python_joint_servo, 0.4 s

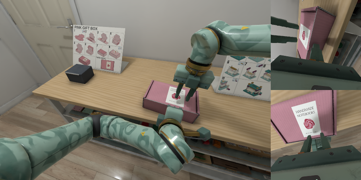R joints 133 16 -113 85 -89 93 36, 558 -53 116, -3 3 -100, -4 -100 -3, 30. L joints 65 5 -76 122 47 -145 40, 508 -26 57, 87 -4 -49, -49 -1 -87, 0. Torso joints 170. Base. Head 20 42. Camera 226 30 407, 70 25 -67, 34 -94 0
right.servo_j([2.319, 0.271, -1.965, 1.489, -1.548, 1.616, 0.635])
right.gripper.move(0.030)
left.servo_j([1.134, 0.096, -1.321, 2.137, 0.818, -2.533, 0.692])
left.gripper.move(0.000)
torso.move(0.170)
base.move(0.000, 0.000, 0.000)
head.move(0.347, 0.734)

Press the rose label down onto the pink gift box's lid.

right.servo_j([2.383, 0.396, -1.949, 1.584, -1.565, 1.594, 0.626])
left.servo_j([1.059, 0.066, -1.302, 2.185, 0.815, -2.633, 0.701])
left.gripper.move(0.019)
head.move(0.346, 0.734)
